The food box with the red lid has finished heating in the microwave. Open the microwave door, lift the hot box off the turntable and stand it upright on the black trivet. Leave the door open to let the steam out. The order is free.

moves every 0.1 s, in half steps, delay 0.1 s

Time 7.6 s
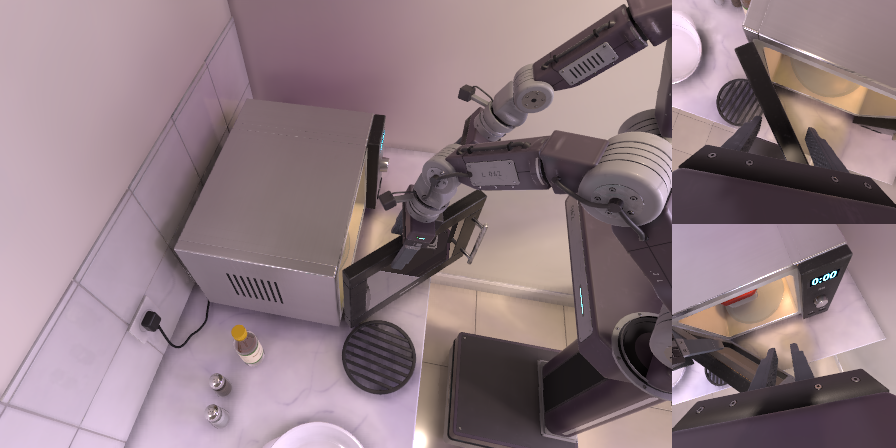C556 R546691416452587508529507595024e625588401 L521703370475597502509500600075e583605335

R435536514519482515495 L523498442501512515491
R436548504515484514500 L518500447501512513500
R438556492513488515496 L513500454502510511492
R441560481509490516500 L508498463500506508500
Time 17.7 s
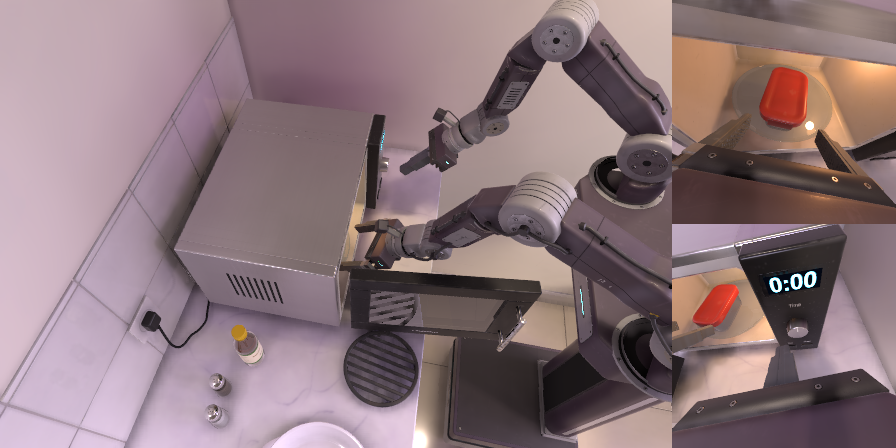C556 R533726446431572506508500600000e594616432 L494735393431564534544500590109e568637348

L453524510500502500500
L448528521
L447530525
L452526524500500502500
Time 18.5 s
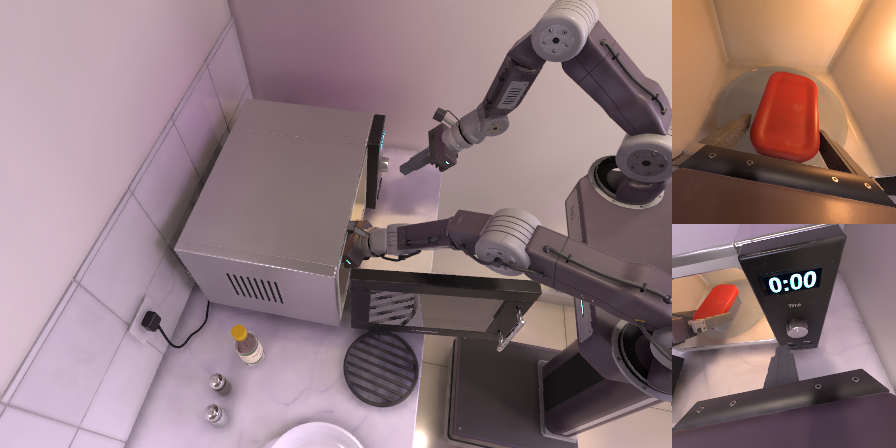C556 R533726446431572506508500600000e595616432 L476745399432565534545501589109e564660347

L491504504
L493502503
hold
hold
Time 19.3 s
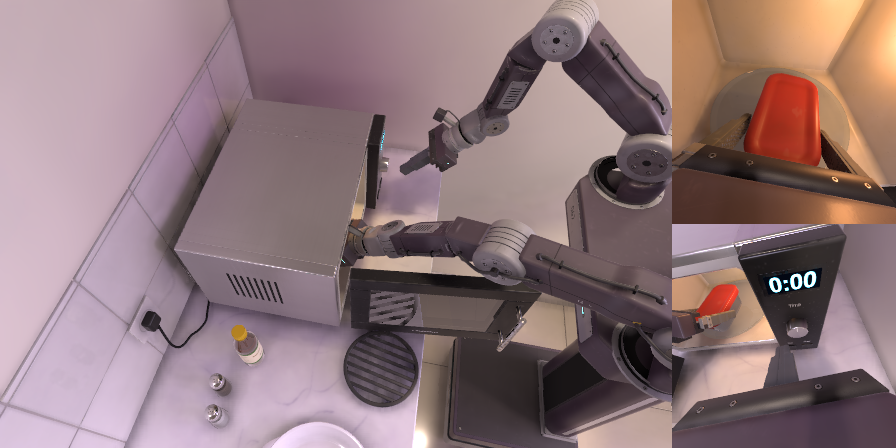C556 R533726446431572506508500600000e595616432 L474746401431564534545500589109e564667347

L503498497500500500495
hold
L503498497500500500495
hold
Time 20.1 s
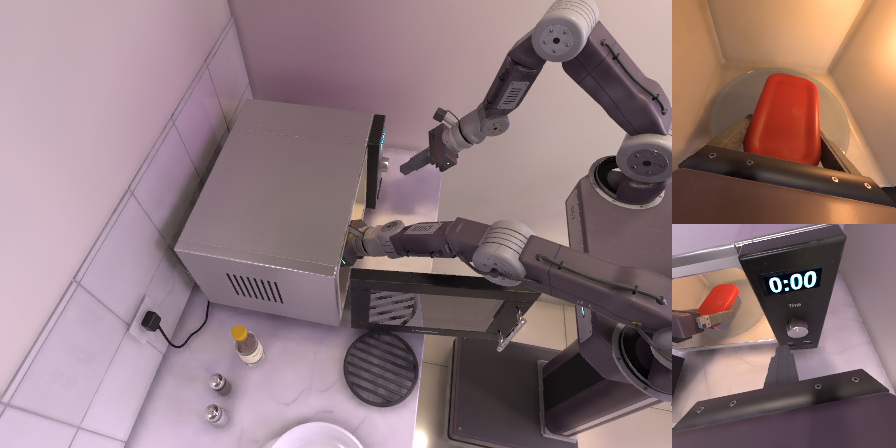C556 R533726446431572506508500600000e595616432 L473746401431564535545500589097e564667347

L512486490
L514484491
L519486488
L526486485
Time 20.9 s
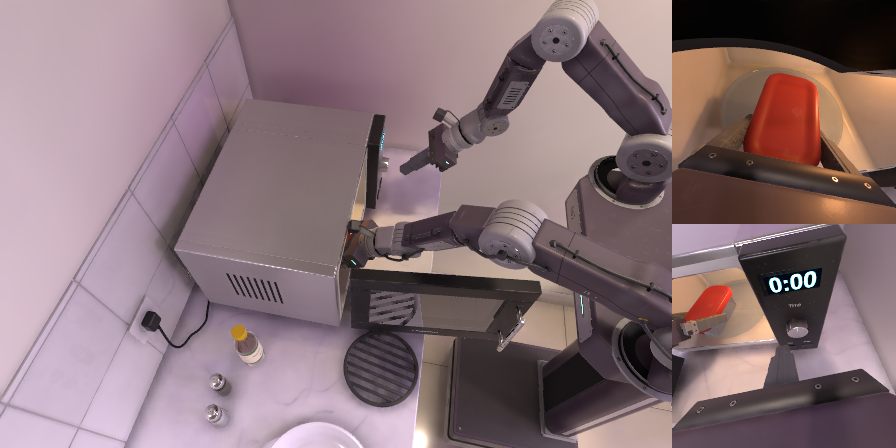C556 R533726446431572506508500600000e595616432 L480742397431564535545500589097e564652348

L503498497
hold
hold
hold
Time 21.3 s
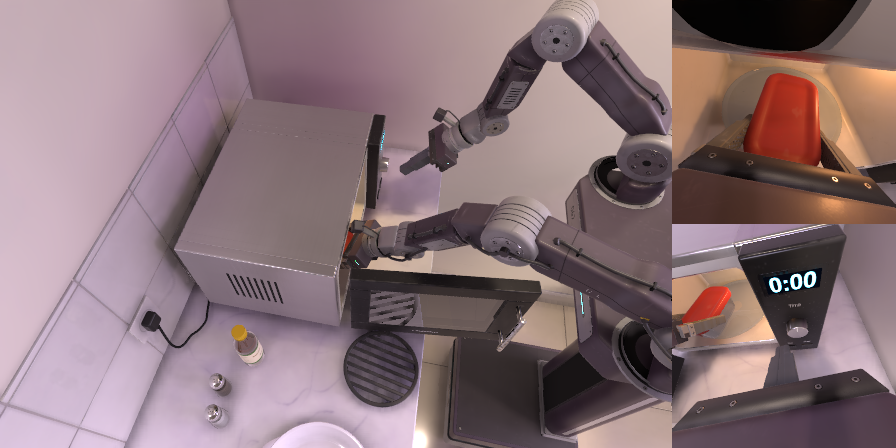C556 R533726446431572506508500600000e595616432 L481741397432564534545500589097e564651348

L518482494
L536464488
L557444482
L572432479
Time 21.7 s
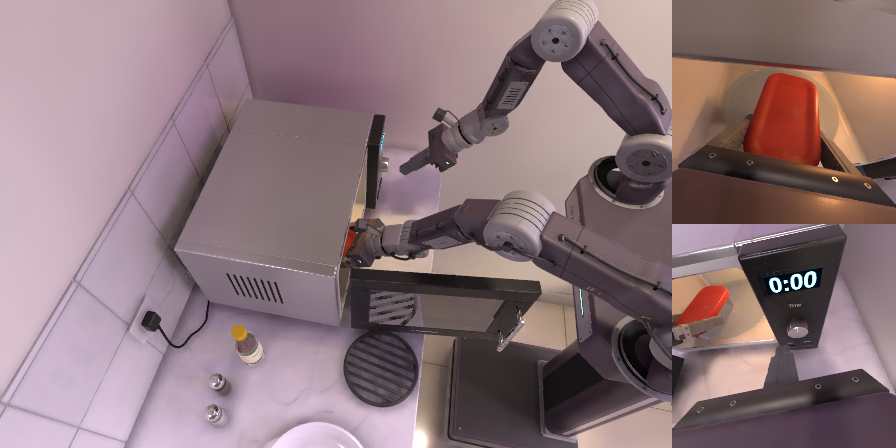C556 R532726446431572506508500600000e595616432 L485738396431564535545500589097e565646348

L581422477
L583424476
L590440473
R499498494 L599460471
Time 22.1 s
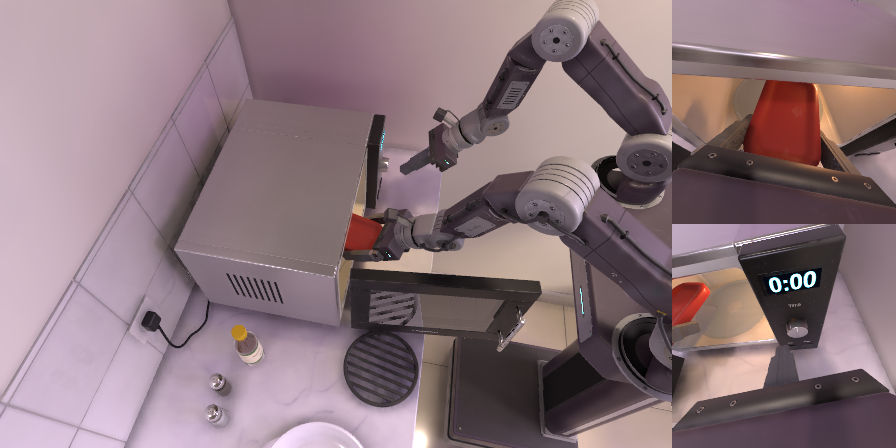C556 R533726446431572506508500600000e595616432 L500724392431564535545500589097e573625347

R490496479500498502500 L607478471
R482494461501498504500 L607484469
R470492434502498509500 L589462467
R458492415502498511500 L565430465
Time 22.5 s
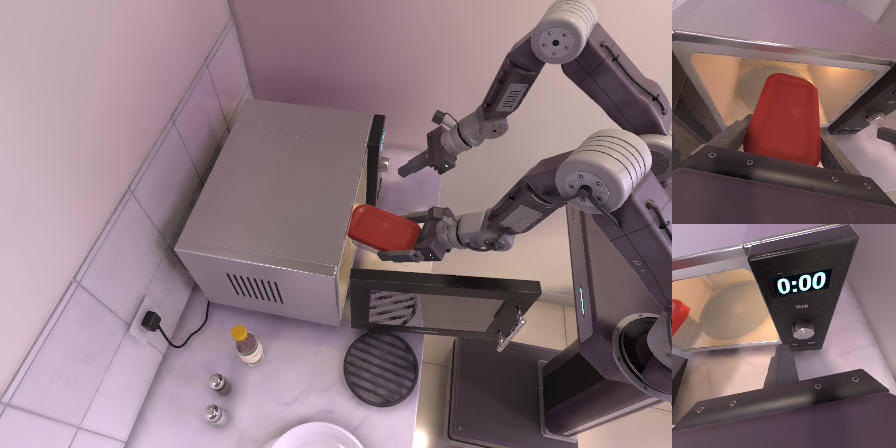C556 R531726443430571505507500600000e593616430 L522718387431564535545500589097e583614348

R445498408502496511500 L532406466
R435508414502496511500 L507394469
R423528442500496510500 L492388470500498500500
R416548473 L487390466
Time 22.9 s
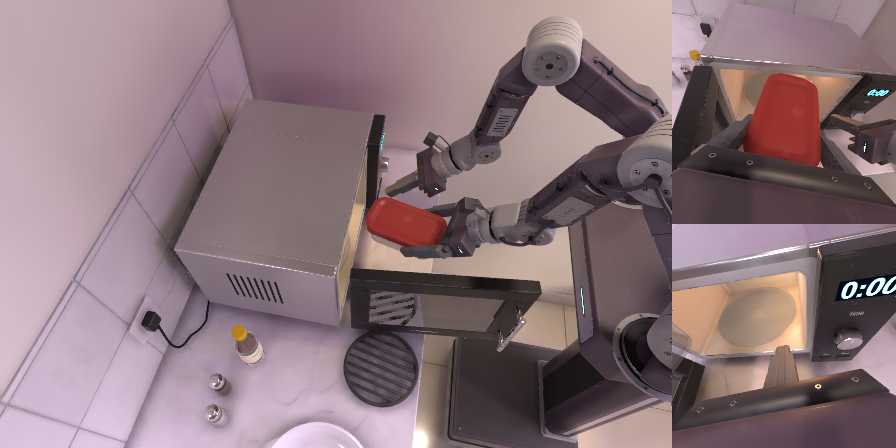C556 R520726425425566504505499600000e585619417 L530700381432564535546500589097e594599337

R413560495499500504500 L478400452
R413562503499500504500 L471418436502500500500
R415562505501500504500 L467446421
R419560504501500504500 L467472411500498502500
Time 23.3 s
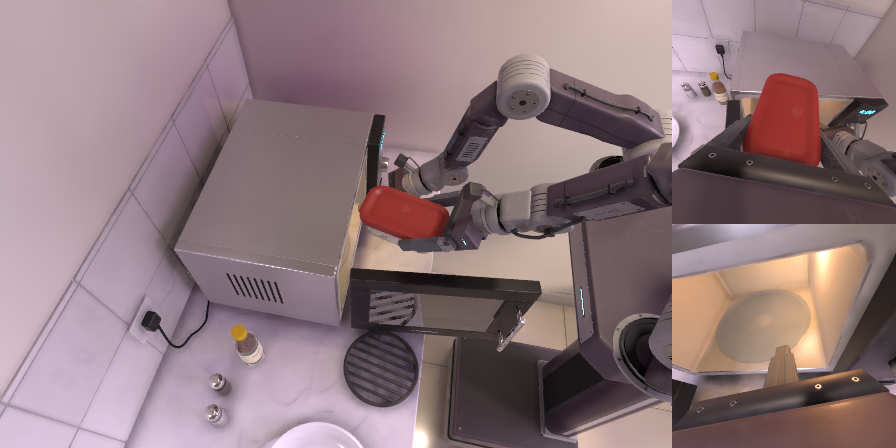C556 R501738422423563503504500600000e576635414 L526681372432564535545499589097e605589321

R434554503 L466488412
R450546505 L467494417
R466538505 L472496416500498502500
R481530504 L477498409
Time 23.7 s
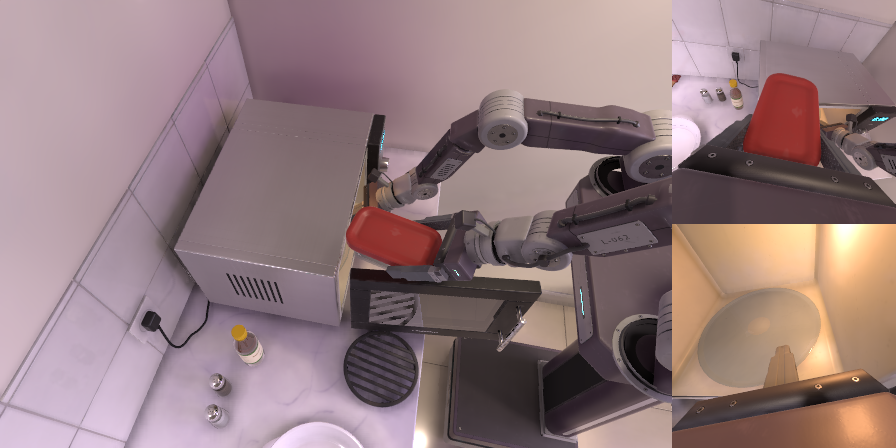C556 R486750422421562503504500600000e572653413 L519677354432564535545500589097e606587313

R497516493 L488502399
R509504477 L497512393498500500500
R516502458 L502536400
R517502444 L503562415500500498500
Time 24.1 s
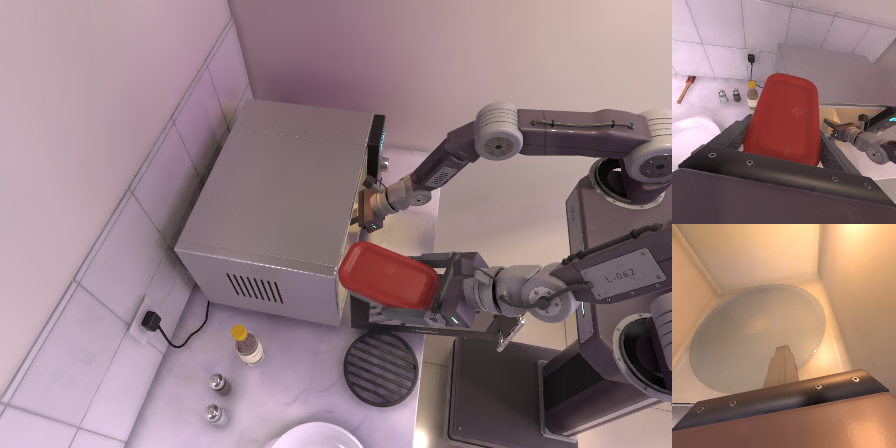C556 R484753420421561504505500600000e572658411 L516678334431564535545500589097e605587307

R511502435 L504586448
R504502429 L503602478
R493502429 L504610499498498502500
R487502431 L506606510
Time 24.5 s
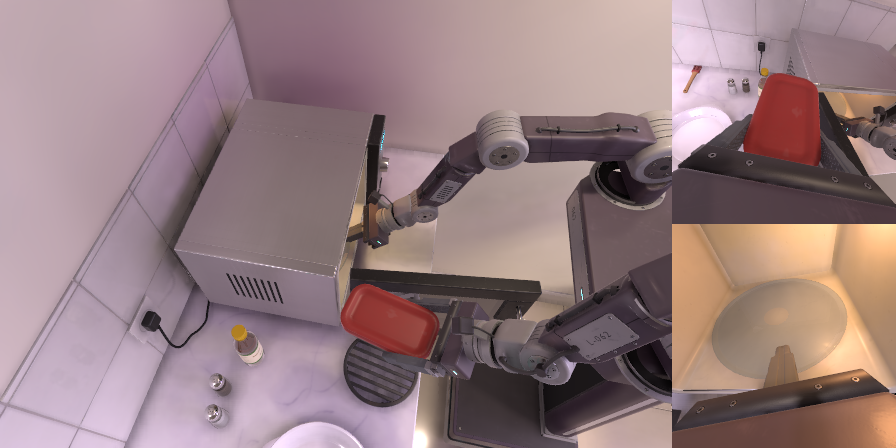C556 R487753407421561504505500600000e571656403 L516695322432564536545498589097e589594302

R480502434 L506586510
R473502439 L506560508498500500500
R468502444 L505530505
R466502451
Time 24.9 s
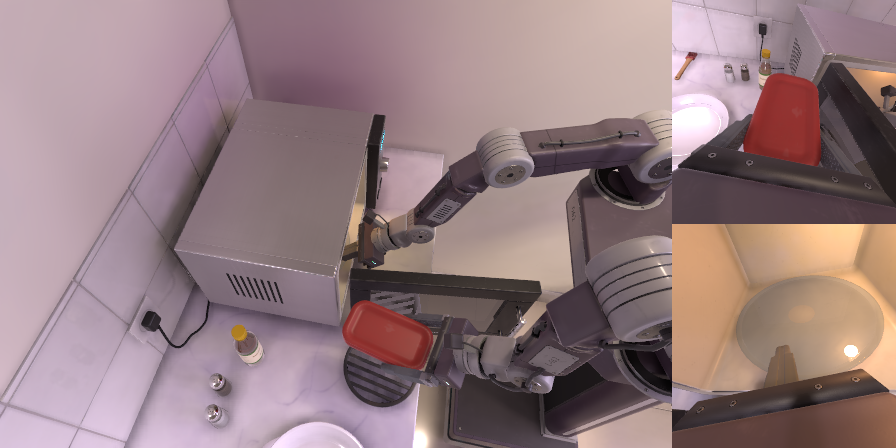C556 R482753393421561504505500600000e571658393 L517713323431564535545500590097e571607301

R469502464
R479500477
R497486487
R513468495
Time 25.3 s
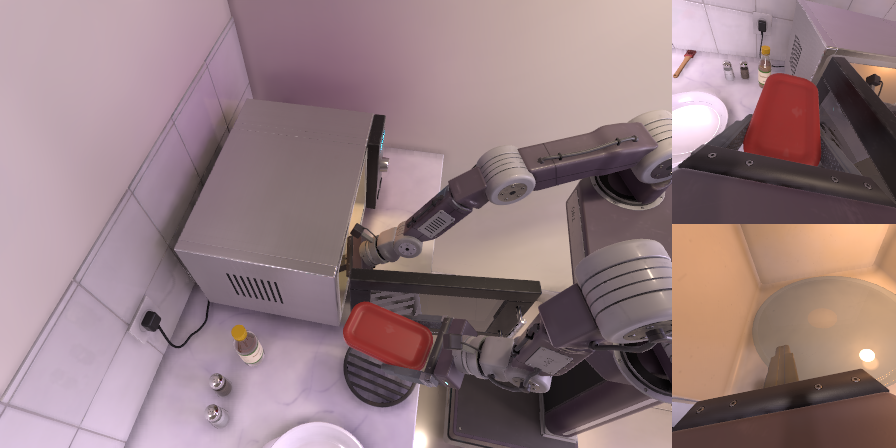C556 R475753385421562504505500600000e571664388 L517715324431564534545500590097e570608301

R533452499
R555446500
R574442498500500498500
R582442498
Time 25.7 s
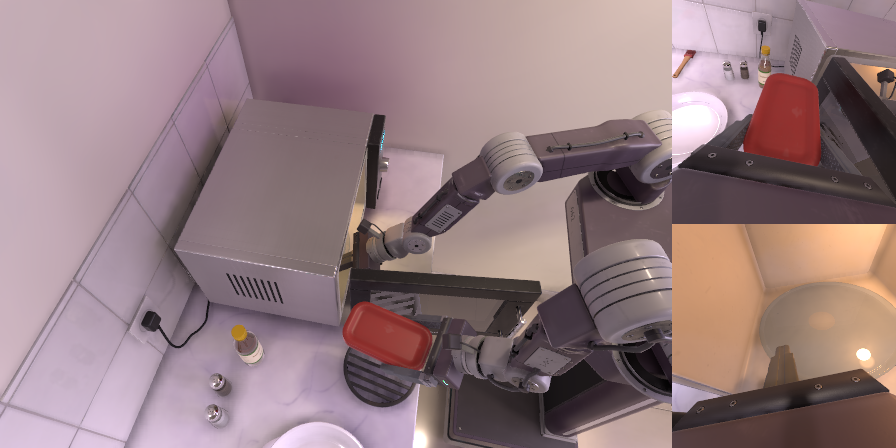C556 R481746384421562503504500600000e572651387 L517715324432564534545500589097e570608301

R584442499501500496500
R584440499
R582436500499500496500
R580432500499500496500
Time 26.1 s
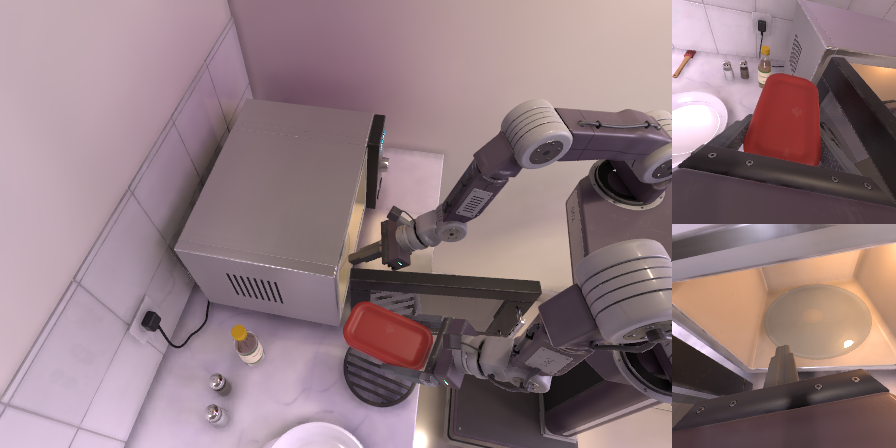C556 R498733383423563503504500600000e576632385 L517715324432564534545500589097e570608301

R569426503499502494500
R554424508500502490500
R535436510500500490500
R520452511500500492500
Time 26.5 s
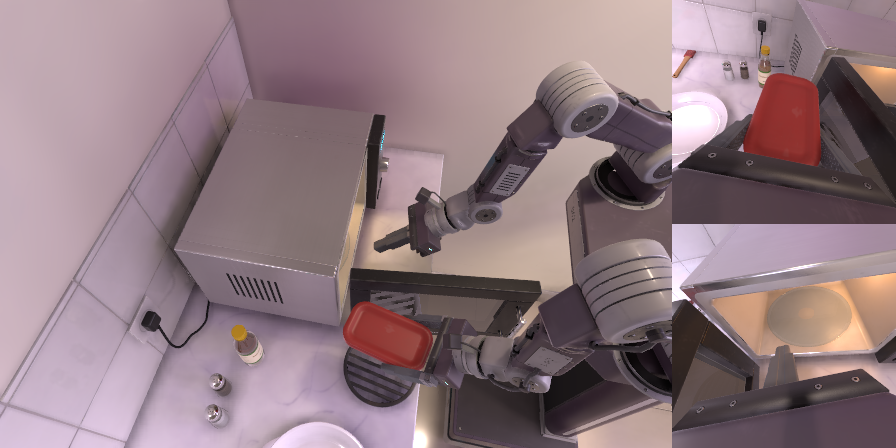C556 R512719383425567503504500600000e586614386 L517715324432564534545500589097e570608301

R510474508
hold
R502498500
hold
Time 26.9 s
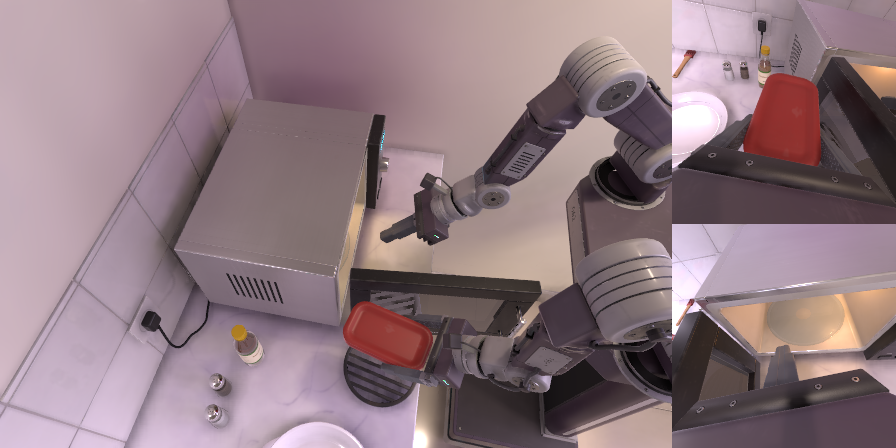C556 R515713385428569503504500600000e591608388 L517715324432564534545500589097e570608301

L504498501
hold
R503498503
R503498505 L503498505
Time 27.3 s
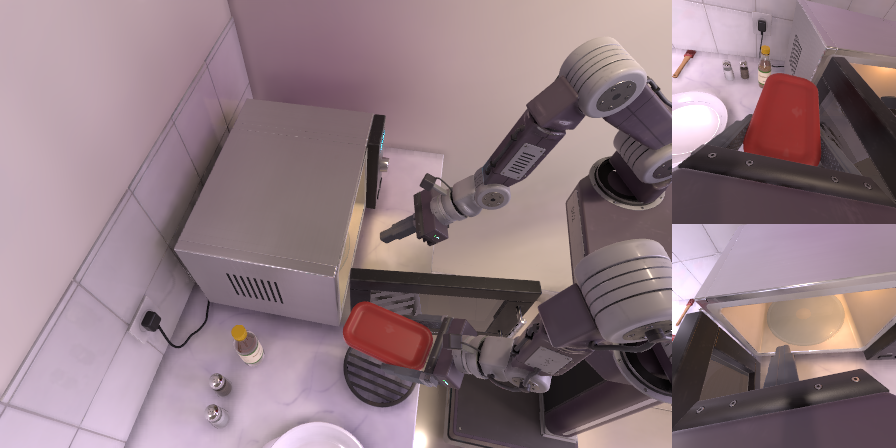C556 R515712384428569503504500600000e591608387 L517715324431564534545500589097e570608301

R503498505
hold
L504496501
R504498501
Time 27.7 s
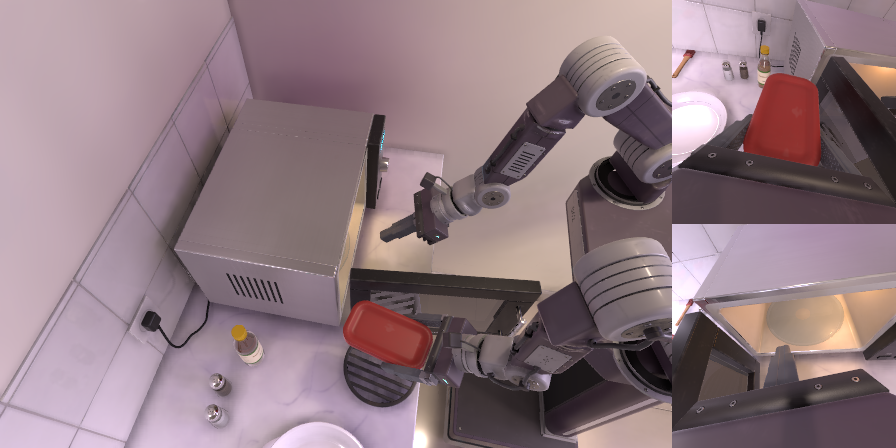C556 R515712385428569503504500600000e591608388 L517715324432564534545500589097e570608301

hold
hold
R502502500 L502502500
R502512502e500514500 L502512500e500514500
R502526500e502528500 L502526500e502528500
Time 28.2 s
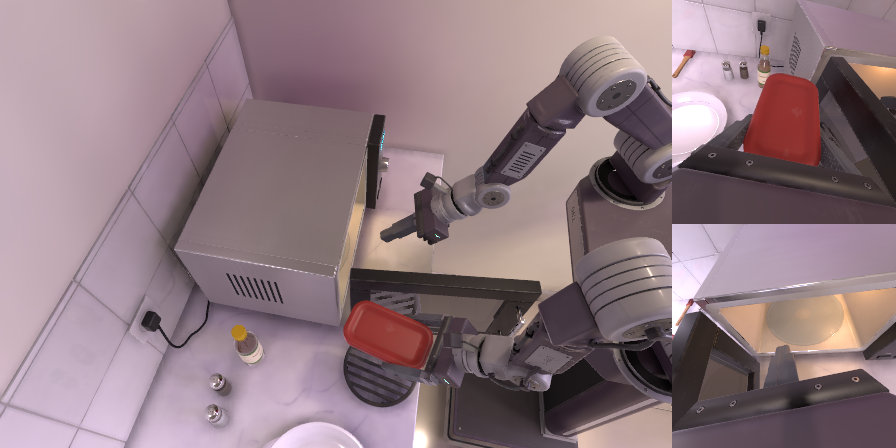C556 R515713385428569503504500600000e591608388 L517715324432564534545500589097e570608301

R504538501e502540500 L504538501e502540500
R504546501e496546499 L503546503e496548501
R503554503e492552500 L503552503e490554500
R502550502e494548501 L502548500e494550501
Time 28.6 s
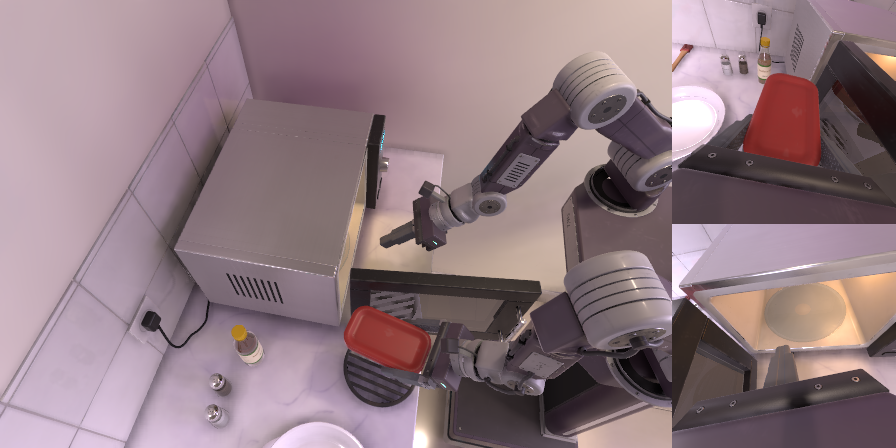C556 R515720385428569503504500600000e591615388 L517723324431564534545500589097e570616301

R502542500e498544500 L502542500e500544500
R502538500e502542500 L502538500e502540500
R504540501e500542500 L504540501e502542500
R502542500e500544500 L504540501e500542500
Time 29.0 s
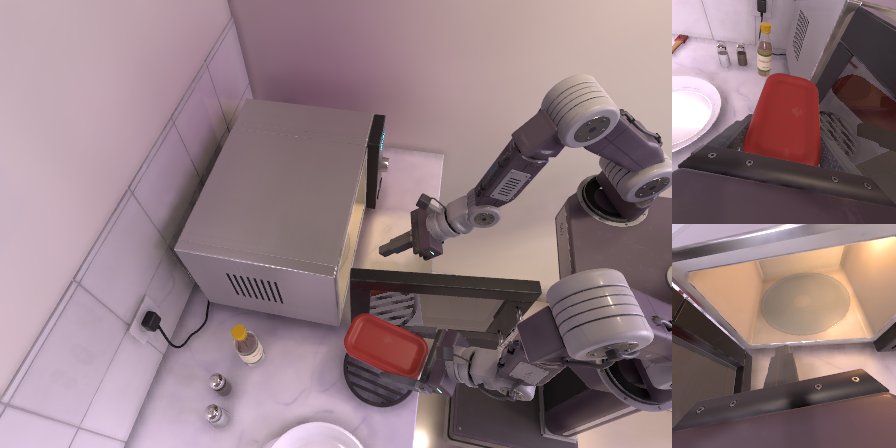C556 R515731385428569503504500600000e590625388 L517733324432564534545500589097e569626301

R502542500e500544500 L502540500e500542500
R502540500e502542500 L502540500e502542500
R502544500e500544500 L502542500e500546500
R504544501e500544500 L504542501e500544500
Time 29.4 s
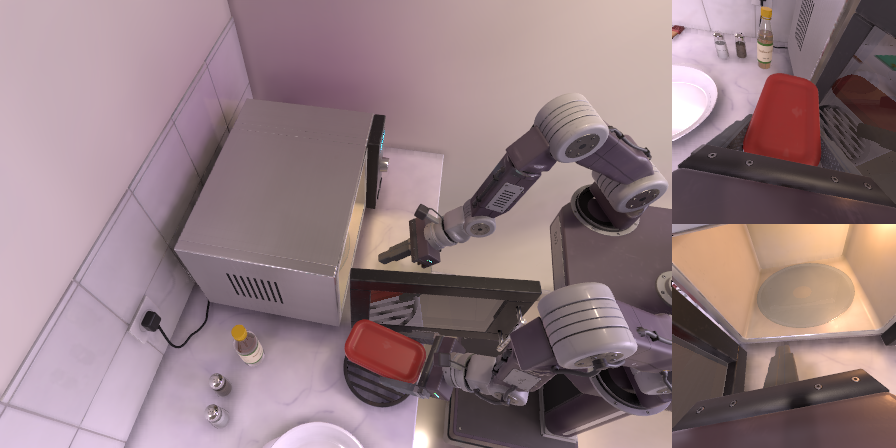C556 R515740385428569503504500600000e590634388 L517742324432564534545500589097e569635301

R504542501e500544500 L502540500e500544500
R502538500e502542500 L502540500e500542500
R502534500e504538501 L502536500e504538501
R502526500e508532502 L502526500e512528503
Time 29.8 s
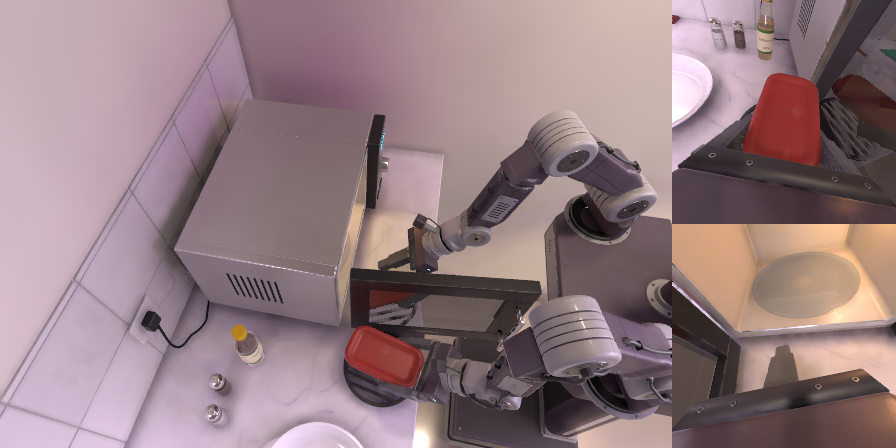C556 R515749385428569503504500600000e590644388 L517751324431564534545500589097e569644301

hold
R503502503
L503498503
hold
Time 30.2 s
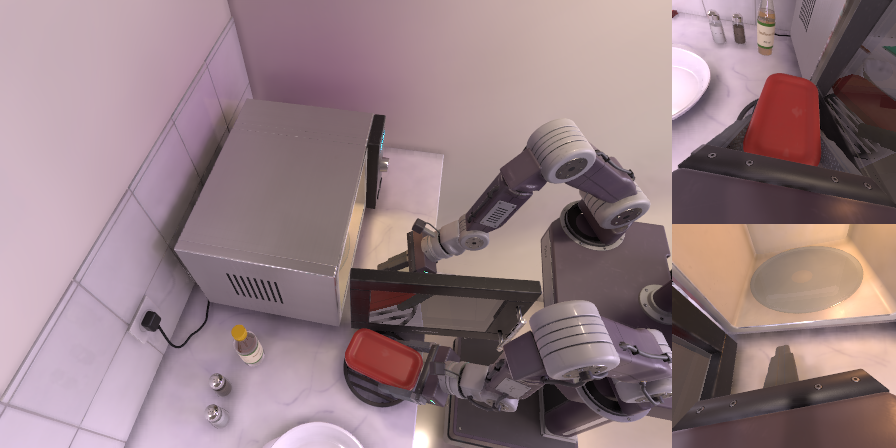C556 R515752385428569503504500600000e591647388 L517755324431564534545500590097e571647301

hold
R502500500
L502500500500500500513
hold
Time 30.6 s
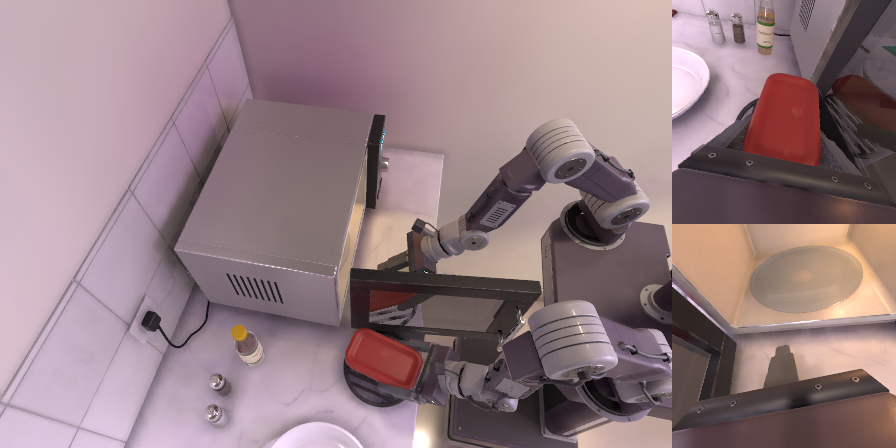C556 R515752385428569503504500600000e591648388 L517755324431564534545500589097e570648302

hold
L502498500
hold
L502486500
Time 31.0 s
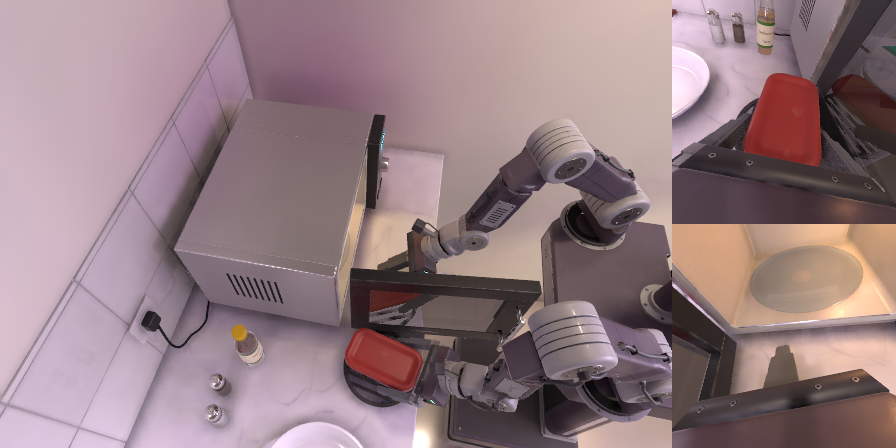C556 R515753385428569503504500600000e591648388 L517755324432564534545500589110e570648302

L504468501
L505442497
L508420494498500498500
L511410488497500495500
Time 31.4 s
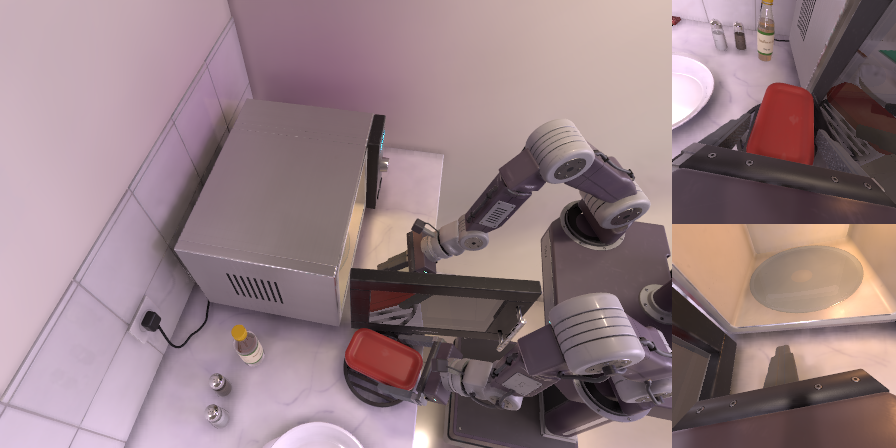C556 R515753385428569503504500600000e591648388 L517747324432564534545500589110e576642302

L517408479495502493500
L518416475496502491500
L516426473496500491500
L513442478495498493500
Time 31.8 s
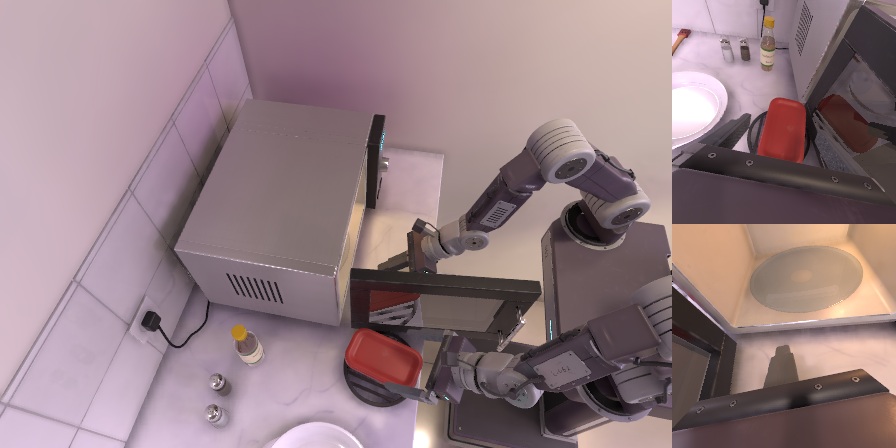C556 R515752385428569503504500600000e591648388 L520729320436569533545500589110e598630302

L510454484495500495500
L506470491
hold
hold
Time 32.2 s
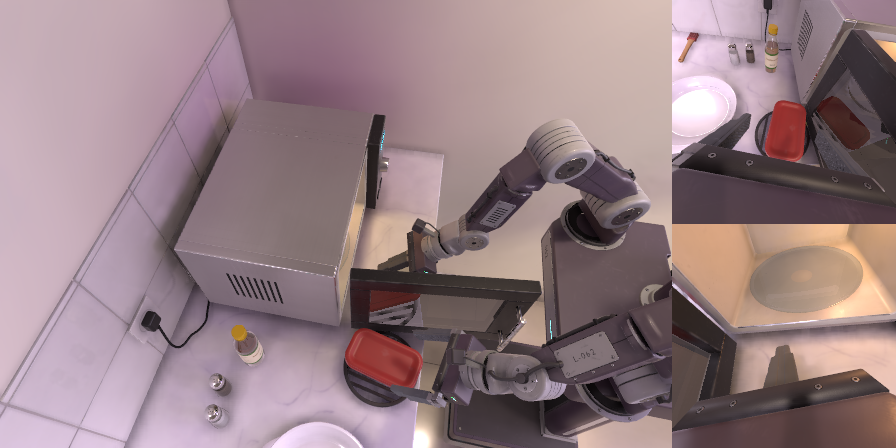C556 R515753385428569503504500600000e591648388 L522720316438572531545500589110e609627303

hold
hold
hold
hold
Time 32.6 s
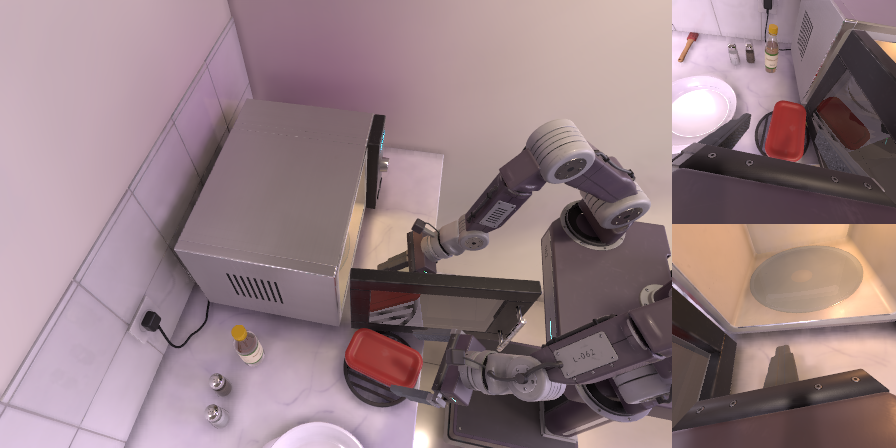C556 R515753385428569503504500600000e591648388 L522720316438572531545500589110e609627303

hold
hold
hold
hold
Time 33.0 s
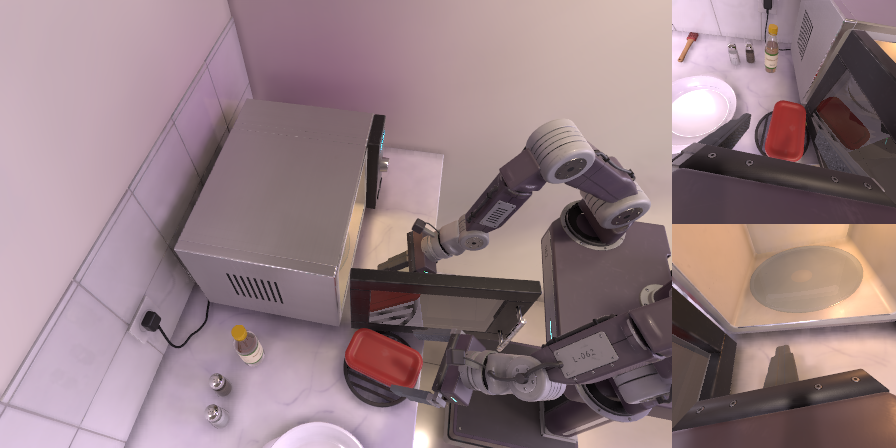C556 R515753385428569503504500600000e591648388 L522720316438572531545500589110e609627303

hold
hold
hold
hold
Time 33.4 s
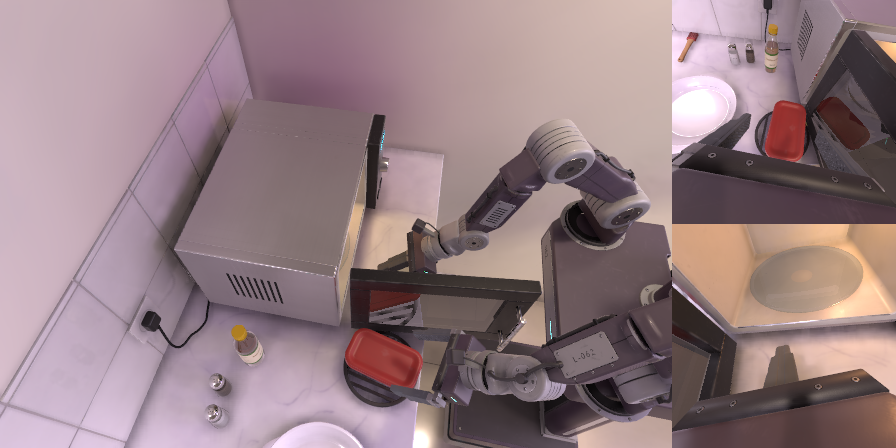C556 R515753385428569503504500600000e591648388 L522721316438572531545500589110e609627303

done
